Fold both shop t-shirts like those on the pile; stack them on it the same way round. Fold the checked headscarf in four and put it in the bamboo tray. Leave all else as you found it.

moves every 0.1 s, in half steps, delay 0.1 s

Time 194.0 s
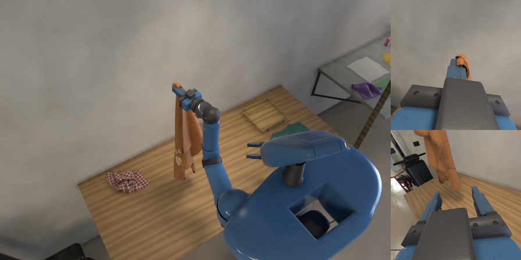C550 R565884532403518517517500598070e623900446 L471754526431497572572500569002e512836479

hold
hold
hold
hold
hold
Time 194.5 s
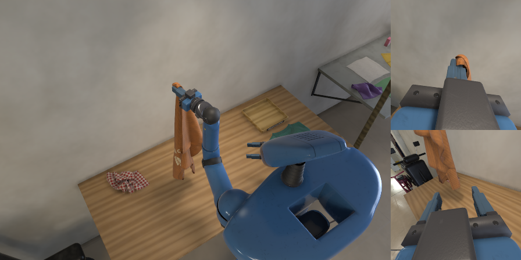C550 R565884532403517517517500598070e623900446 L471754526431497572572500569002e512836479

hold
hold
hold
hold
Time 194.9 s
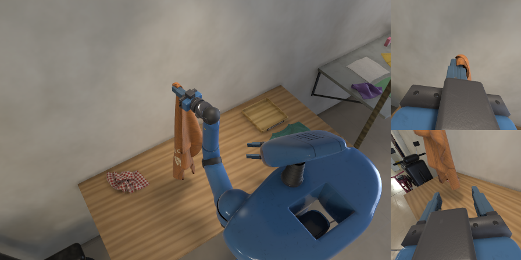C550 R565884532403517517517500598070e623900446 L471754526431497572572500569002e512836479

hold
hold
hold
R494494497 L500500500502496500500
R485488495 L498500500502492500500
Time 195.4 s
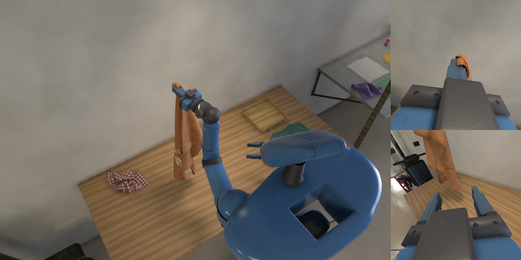C550 R565884532403518517517500598070e623900446 L471754526430497572572500570002e512836479

R481486494500498502500 L498498500500490500500
R481484492 L496498500500490500500
R477482492500498502500 L496498502500488500500
R473480491500498502500 L496498502500486500500
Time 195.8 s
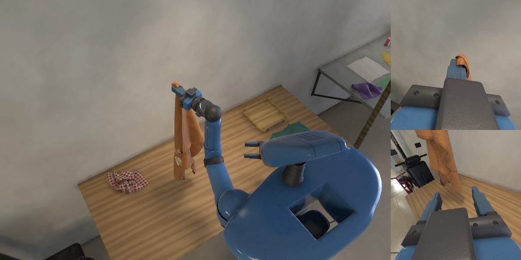C550 R560881530403517516516500599070e623900446 L470754527425497566566500575002e515836480

R469478489500496502500 L494498501500484500500
R467474489500496502500 L494498501500482500500
R463470490500498504500 L494498503500480498500
R460470486500496504500 L492500503500478498500
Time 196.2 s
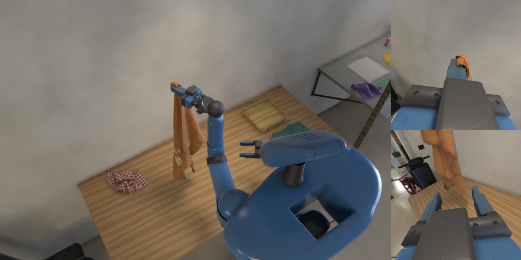C550 R553876528402515514514500599070e623900448 L469754527418498557557500582002e518835481

R456468486500496504500 L492500503500476500500
R454466486500496504500 L492500503500476500500
R454466484500496504500 L490498503500476498500
R454466484500496504500 L490498503500476498500
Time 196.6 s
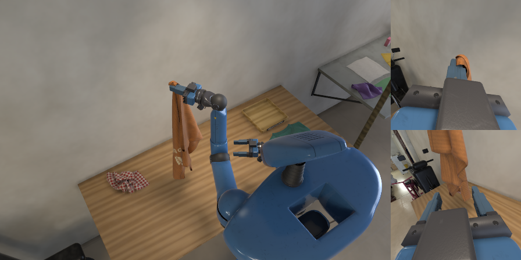C550 R543869525401512511511500599070e622900452 L467754528409499541541500591002e522833482

R456468486 L492498503500476500500
R458468486502496504500 L492498503500478500500
R462470486 L492498503500480500500
R465474489500498502500 L494500503500480500500
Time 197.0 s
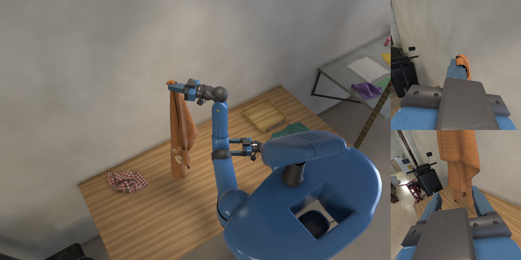C550 R533862522401510508508500600070e620900456 L465754529403499525525500597002e524828483

R469476489500496502500 L494500501500482498500
R473478491 L494498501500486498500
R477482492500498502500 L496498500500488500500
R479484492500498502500 L498500500500490500500
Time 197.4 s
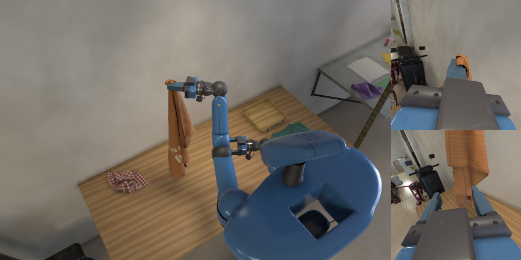C550 R526857520401509506506500600070e617900460 L463754530401500512512500599002e524824484

R481486492500498502500 L498498500500490500500
R485488493 L498498500500492500500
L498498498500494500500
hold
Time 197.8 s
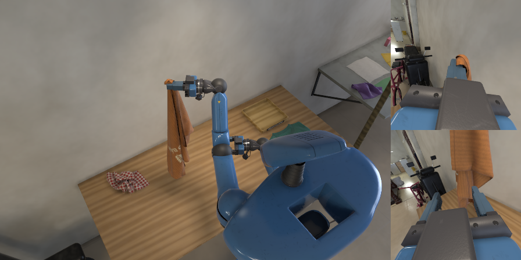C550 R523854519400508505505500600070e615899463 L463754530400500506506500600002e524822484

R500498500
hold
hold
hold
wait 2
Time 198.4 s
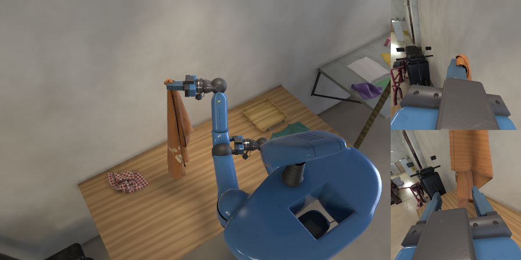C550 R523854519400508505505500600070e615899463 L462754530400500505505500600002e524822484

hold
hold
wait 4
R498498496500502502500 L500500498500498500500
R495498492500504502500 L500500496500496500500
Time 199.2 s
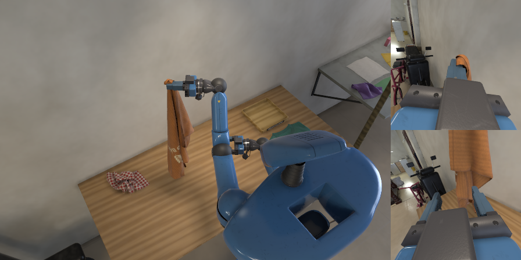C550 R522854519400507506506500600070e615899462 L462754530400500505505500600002e524822484

R493498491500506500500 L497498494502492500500
R493500491500508500500 L497498494502492500500
R491500489500510500500 L497498494500492500500
R489498487500510500500 L495498494500490500500
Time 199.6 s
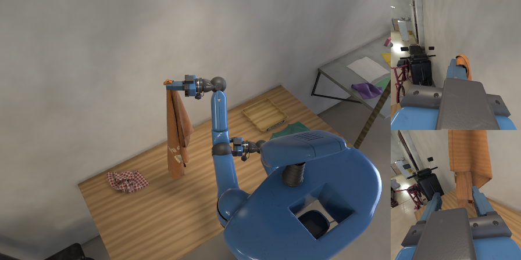C550 R521854517401507511511500599070e616900460 L462754529400500500500500600002e524820484

R487498487500510502500 L495498492500488500500
R487498485500512502500 L495500490500486500500
R484498483500514500500 L495500490500486500500
R482498484500516500500 L493498491500484500500
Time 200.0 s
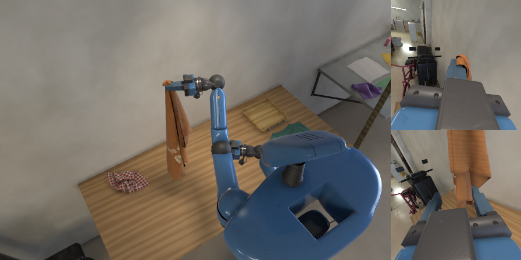C550 R517854514402506521521500598070e618900456 L461754528401500489489500599002e523817485

R482498482500516502500 L493498491500482500500
R482498480500516502500 L493498491500484500500
R482498480500516502500 L493500489500484500500
R482496482500516502500 L493500489500482500500
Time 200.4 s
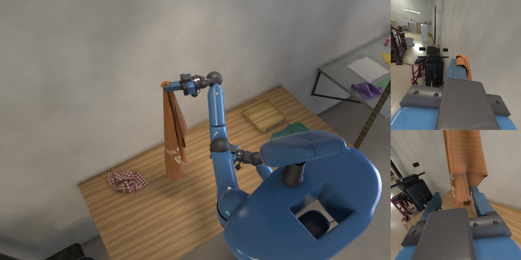C550 R513854510405505531532500595070e619900454 L459754526402500478478500598002e522813485

R482498482502516500500 L495498490502482500500
R482498482502516500500 L495498490502484500500
R484498483500514502500 L495498490500486500500
R487498485500512502500 L495498490500486500500
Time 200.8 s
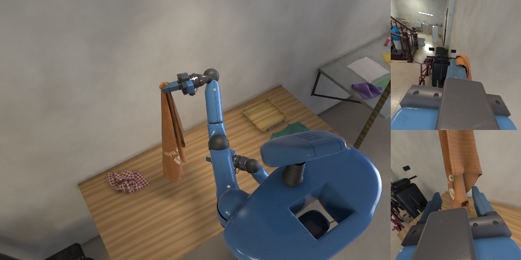C550 R509853506410505543543500590070e619900453 L458754524406501466466500594002e520808485

R487498487500512500500 L495498492500488500500
R489498487500510500500 L495500492500490500500
R491498489500508500500 L497498494500492500500
R493500491500508500500 L497498494500492500500
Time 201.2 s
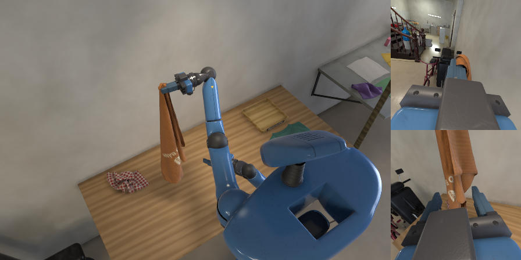C550 R507853503414504550550500587070e617900453 L456754522409500458458500591002e519803484

R493498493500506502500 L497498494500492500500
R493498493500506502500 L498498496500494500500
hold
L502500498
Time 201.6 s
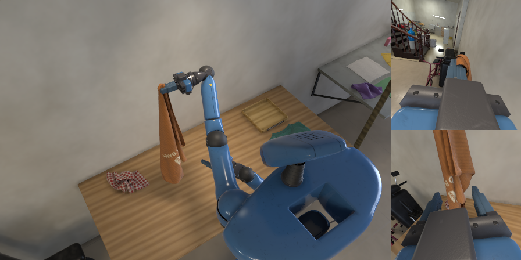C550 R505853502416503554554500584070e615900453 L456754522411500453453500589002e518799484

hold
hold
hold
hold
hold
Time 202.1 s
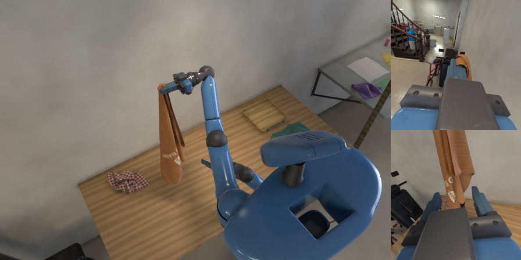C550 R505853502416503554554500584070e615900453 L456754522411500454454500589002e518800484

hold
hold
hold
hold
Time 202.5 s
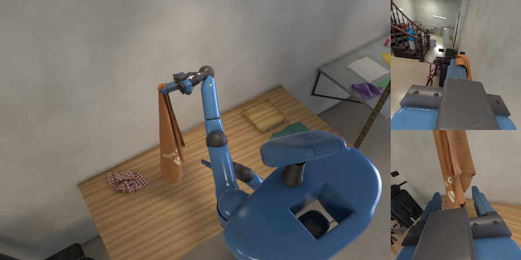C550 R505853502416503554554500584070e615900453 L456754522411500454454500589002e518800484

hold
hold
hold
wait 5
R490498503500502500500
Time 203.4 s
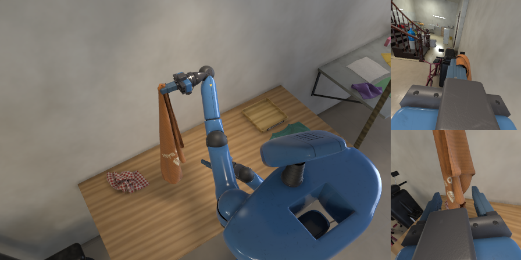C550 R505853502416503554554500584070e615900453 L456754522411500454454500589002e518800484

R480498506500506500497
R471498509502508500500
R463498514502510500500
R458496518500512502500
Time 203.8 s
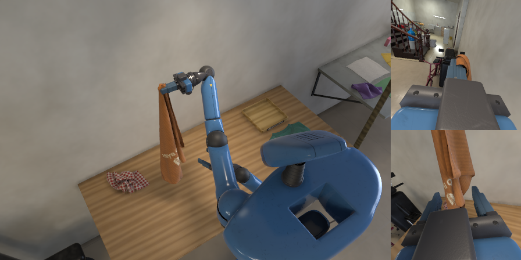C550 R500853504419503558558499581070e611900454 L456754522411500454454500589002e518800484

R452496519500512502500
R448496519502512502500
R450494519502514502494
R455494514500512502500
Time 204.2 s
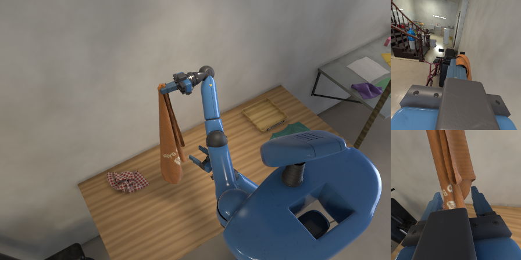C550 R489852508425501566566500575063e599897456 L456754522411500454454500589002e518800484

R463496512500510502500 L500498498
R471498511500508500500
R479498508500506500500
R490496503
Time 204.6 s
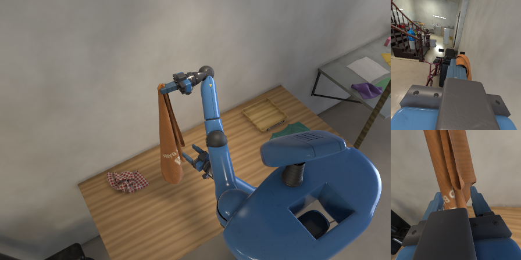C550 R481851511430501571571500570063e590894457 L456754522411500454454500589002e518800484

R498498500
hold
hold
hold
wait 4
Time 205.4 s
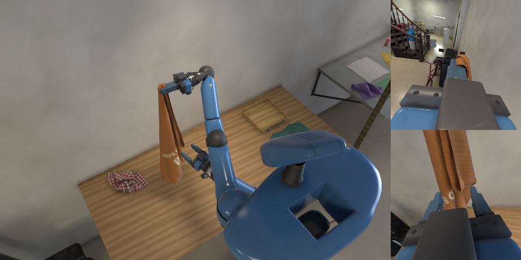C550 R480851512430500572572500570063e588893457 L456754522411500454454500589002e518800484

hold
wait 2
R493502511
R484504522
R479506530
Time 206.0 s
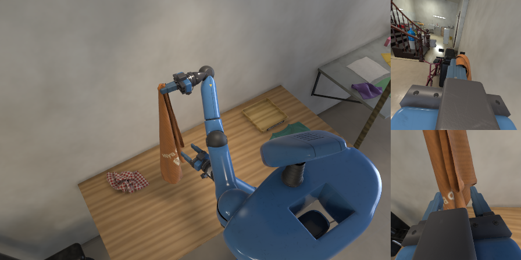C550 R480851512430500572572500570063e587893458 L456754522411500454454500589002e518800484

R479506532500500500493
R479504530
R482504524
R491502511
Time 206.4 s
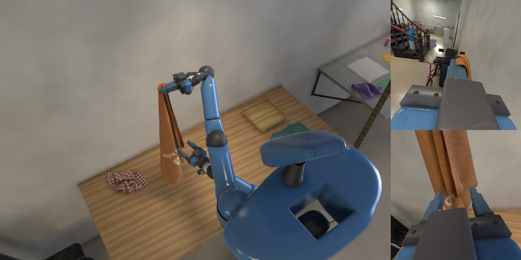C550 R475853519430500572572500570057e584891461 L456754522411500454454500589002e518800484

hold
R502500500
R502500500500500500487
hold
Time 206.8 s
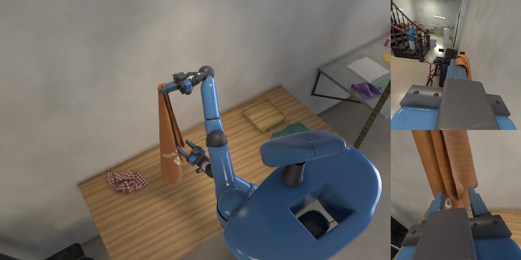C550 R473853521430500572572500570056e583891461 L456754522411500454454500589002e518800484

hold
hold
hold
hold
hold
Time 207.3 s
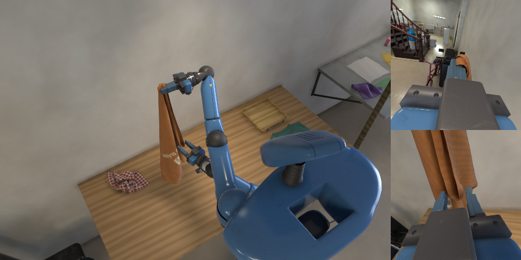C550 R473853521430500572572500570043e583891461 L456754522411500454454500589002e518800484

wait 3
R500498498500500500460
R500498498500500500460
R500498500500500500460
R502500500500500500461
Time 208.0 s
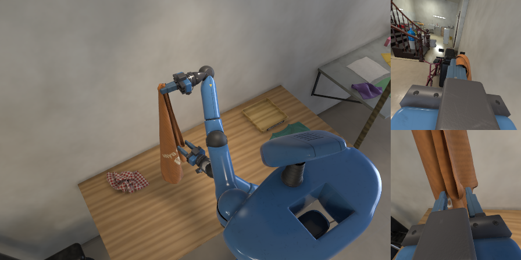C550 R473853521430500572572500570039e583891461 L456754522411500454454500589002e518800484

hold
hold
hold
hold
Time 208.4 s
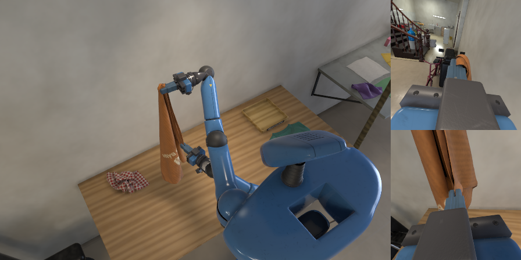C550 R474853521430500572572500570003e583891461 L456754522411500454454500589002e518800484

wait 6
R509498505500498500500 L502500500
R517498510500496500500 L502502500500502502500
R521498512500494500500 L502502500500504502500
R521498512500494500500 L504502500500504500500
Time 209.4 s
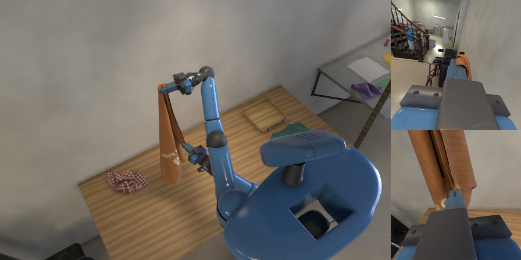C550 R476853522429501570570500571003e584891462 L456755522411500455455500589002e518801484

R523496514502494500500 L504502500500504500500
R523496514500494500500 L502504500500504500500
R526494516500494500500 L502504500502504500500
R528494515500492500500 L502504500502506500500
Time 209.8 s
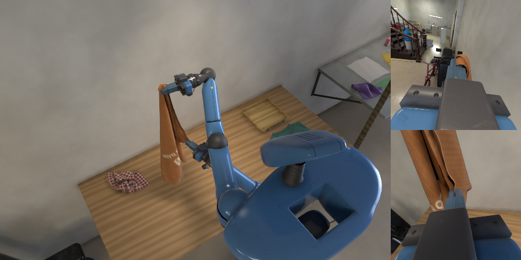C550 R481853526426501567567500574003e588893463 L456756522409500458458500591002e518804484

R530494517500492500500 L502506500500506500500
R532494519500492500500 L504508500500506500500
R534492523500490498500 L504506500500508502500
R535490525500488498500 L502508500500508502500
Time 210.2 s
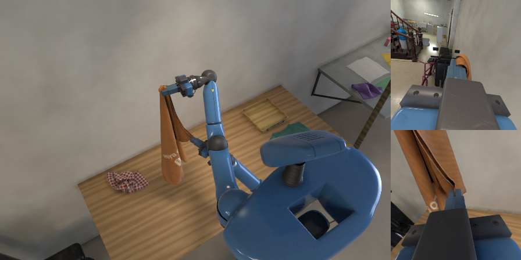C550 R487851530421501562562500579003e593894465 L457757522407500463463500593002e519809484

R537488525500488500500 L502510500500508500500
R541486524500488500500 L502512500500508500500
R543486526500488500500 L502512498500508500500
R543484528500488500500 L502514498500510500500
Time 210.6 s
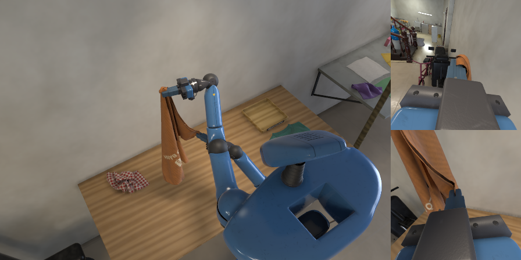C550 R497848537416501554554500584003e599896468 L457760522405500469469500595002e520817484

R545482528 L502516498500518500500
R547478530498500498500 L502518498500526500500
R549474531498506498500 L500518496500530500500
R551470533500508500500 L499520494500532500500
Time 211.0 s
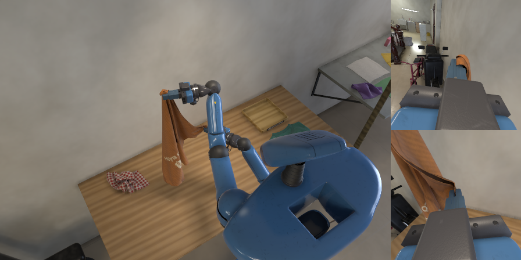C550 R506844543415503552552500585003e601895471 L457764522401501484484500599002e521825483

R551466533500508500500 L499524492500534498500
R549462533500506500500 L499526492500536498500
R549460531500506500500 L499526494502536500500
R547460532500508498500 L501528494502534500500
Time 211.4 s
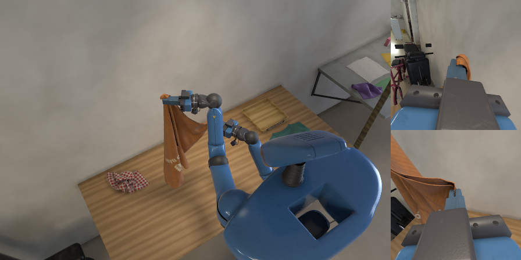C550 R517837550417503556556500583003e601894475 L457770521401501511511500599002e520839480

R543458530500508498500 L501528492500534498500
R541458528500508500500 L501528492500534498500
R539460524498508500500 L501528494500532500500
R536460523498510500500 L501528494500532500500
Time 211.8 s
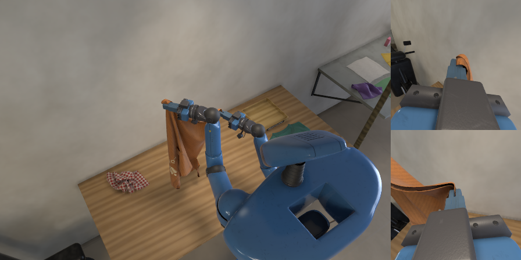C550 R527828557421504561561500579003e600892482 L457776520407502536536500593002e517850475

R532460521500512498500 L501528494500532498500
R528460519500512498500 L501530494498532498500
R526462518500512500500 L502530496498530498500
R526464518498510500500 L502528496498528498500
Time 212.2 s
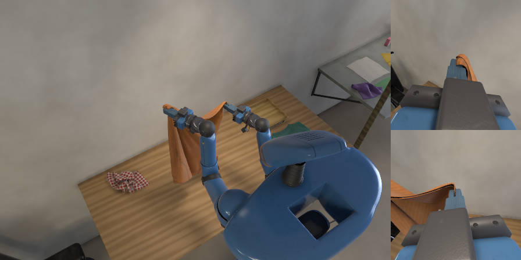C550 R534819561426505567567500574003e597888490 L458783519418503557557501582002e511858469

R524464516498510498500 L502526496498526498500
R521464514500510498500 L504526496500524498500
R519468512500510500500 L503524494500522498500
R517470510500508500500 L503522494500522498500
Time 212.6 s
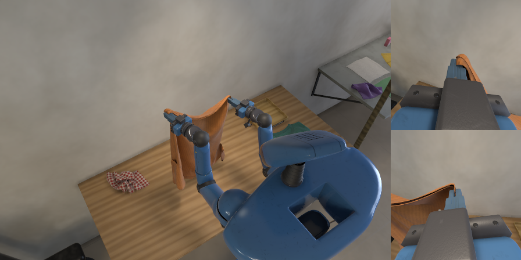C550 R539812565431506572573500569003e595883496 L458789518430505572572500570002e505864462

R515470509500508500500 L502522496498520498500
R513472509500508500500 L502522496498518498500
R511474507500508500500 L502520498500518500500
R511476507498506500500 L502516498500516500500
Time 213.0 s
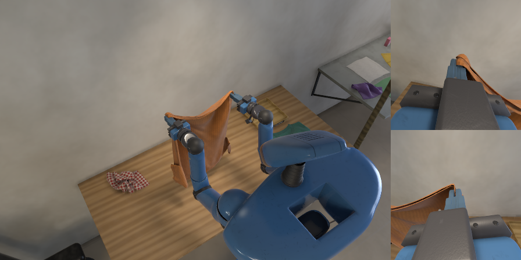C550 R542806567436506576576500565003e592879501 L459794517442506581581500558002e500868457

R509478505500506500500 L502516498500514498500
R509480505500506498500 L502516496500514498500
R509480505 L502516496500514500500
R508482503500504500500 L502514498500512500500
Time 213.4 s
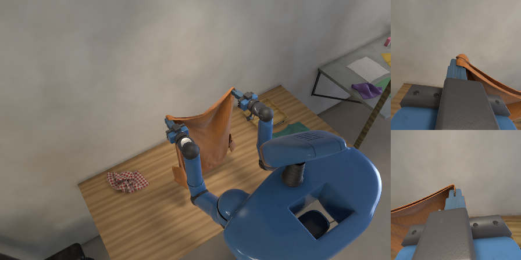C550 R543801569439507579579500561003e590875505 L459798517451507587587500549002e497871451

R506488501 L502506498
R502494500 L502502498
L502500500498502500500
hold
